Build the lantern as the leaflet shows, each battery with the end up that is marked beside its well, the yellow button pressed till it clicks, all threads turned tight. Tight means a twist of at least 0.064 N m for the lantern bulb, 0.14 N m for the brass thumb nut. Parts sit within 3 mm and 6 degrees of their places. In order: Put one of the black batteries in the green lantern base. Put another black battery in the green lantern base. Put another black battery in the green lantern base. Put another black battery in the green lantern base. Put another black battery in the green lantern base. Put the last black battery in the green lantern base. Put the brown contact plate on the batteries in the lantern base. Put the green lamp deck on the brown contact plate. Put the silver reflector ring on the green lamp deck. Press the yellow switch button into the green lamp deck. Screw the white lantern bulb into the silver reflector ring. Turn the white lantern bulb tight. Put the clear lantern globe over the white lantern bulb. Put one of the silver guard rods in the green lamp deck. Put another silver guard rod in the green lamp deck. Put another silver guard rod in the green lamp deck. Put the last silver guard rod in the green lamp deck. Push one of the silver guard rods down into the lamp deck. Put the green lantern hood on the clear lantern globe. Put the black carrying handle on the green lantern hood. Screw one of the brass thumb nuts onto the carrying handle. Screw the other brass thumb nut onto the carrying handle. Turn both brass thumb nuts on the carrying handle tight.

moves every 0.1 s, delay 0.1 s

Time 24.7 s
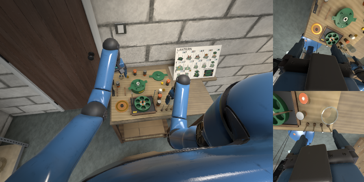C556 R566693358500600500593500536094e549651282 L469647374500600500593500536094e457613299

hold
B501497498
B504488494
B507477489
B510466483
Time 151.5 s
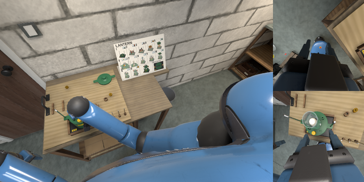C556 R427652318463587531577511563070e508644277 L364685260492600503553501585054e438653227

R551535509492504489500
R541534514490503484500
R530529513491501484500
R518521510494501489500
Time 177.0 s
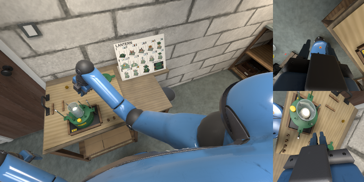C556 R424650346454589506432461562011e505636297 L364685260492600503553501585054e438653227

R555529493490525506500
R555528485485527502500
R555525480482528498500
R556522477480530495500
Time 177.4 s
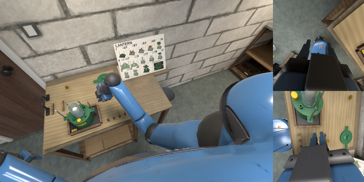C556 R446660342452587508461470587011e521646288 L364685260492600503553501585054e438653227

R551518478481529494500
R543515480484525494500
R530513486489518495500
R518511492493511497500
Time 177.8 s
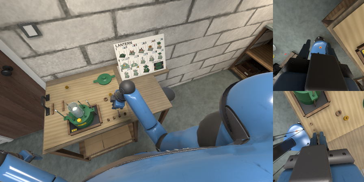C556 R466667333460592503498495600011e533651277 L364685260492600503553501585054e438653227

R509507496496505498500
hold
hold
hold
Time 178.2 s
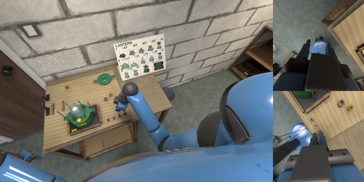C556 R470670331462593501505500600011e536652274 L364685260492600503553502585054e438653227

R500508500500500500515
R500516500
R500517500
R500514500
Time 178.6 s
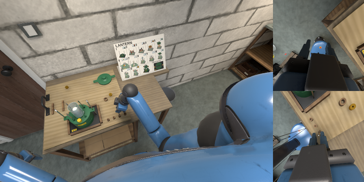C556 R469675331462593501505500600026e537652273 L364685260492600503553502585054e438653227

R500512500
R500510500
hold
hold
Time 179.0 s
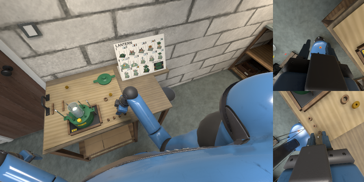C556 R470679331463593501505500600026e538652271 L364685260492600503552502585054e438653227

hold
R500500500500500500474
hold
hold
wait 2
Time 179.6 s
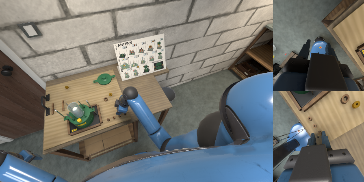C556 R470679331463593501505500600009e538652271 L364685260492600503553502585054e438653227

hold
hold
hold
R500495500
R500488500
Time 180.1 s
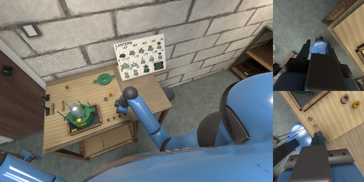C556 R470679331463593501505500600004e538652272 L364685260492600503552502585054e438653227

R500483500
R499482500
R492482498500501499500
R481482497500503499500
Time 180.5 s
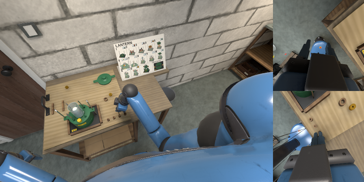C556 R469673331462593502505500600004e537652273 L364685260492600503553502585054e438653227

R468480495499505499500
R457476492499507498500
R451473489500509499500
R449472487500511500500
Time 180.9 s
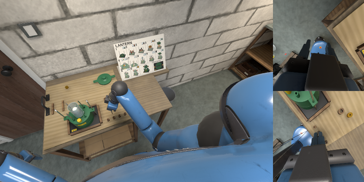C556 R456664329465594504512501599004e527650280 L364685260492600503552502585054e438653227

R450473486500513500500
R451475488501513501500
R454479490501512502500
R461485493501510502500
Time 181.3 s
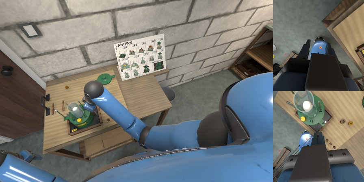C556 R432651323467593512532500595004e506642284 L364685260492600503552502585054e438653227

R472493495501507502500
R483501497500504502500
R493504499
R498501500
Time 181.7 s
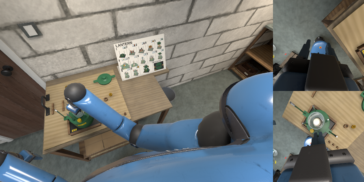C556 R421649321466593515541500591004e502639284 L364686260492600503552502585054e438653227

hold
hold
hold
R500503500
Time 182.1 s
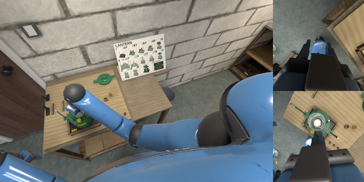C556 R420650321466593515541500591004e501639284 L364685260492600503552502585054e438653227

R500506500501501500500
R501506500
R501504499500500500500
R500504500
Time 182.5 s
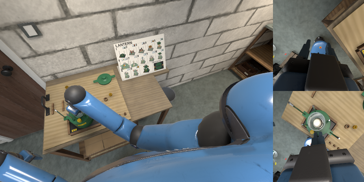C556 R420652321466593516542500591004e502640283 L364685260492600503552502585054e438653227

R500506500
R500507500
R500508500
hold
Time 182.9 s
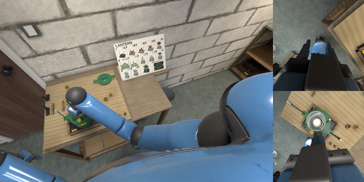C556 R420655321466593516542500591004e503641282 L364685260492600503553502585054e438653227

hold
hold
R500500500500500500514
hold
hold
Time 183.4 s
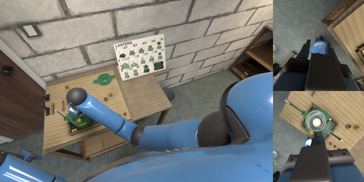C556 R420656321466593516542500591004e503641282 L364685260492600503553502585054e438653227

hold
hold
hold
R501495500
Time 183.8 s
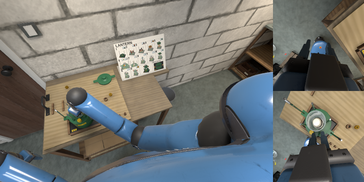C556 R420656321466593516542500591018e503641282 L364685260492600503552502585054e438653227

R500487500
R500481500
R500478499
R499481501500497499500
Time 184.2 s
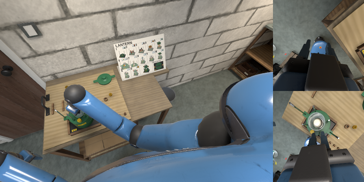C556 R420650321466593516542500591018e502639283 L364685260492600503552502585054e438653227

R498488504499491499500
R497494510498482498500
R495497516497471498500
R495499522497463500500
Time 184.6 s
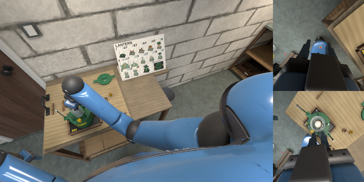C556 R419645324466594507522501597018e498636288 L364685260492600503553501585054e438653227

R495501526496460502500
R494501524496459505500
R494500519497459508500
R495499512497463510500
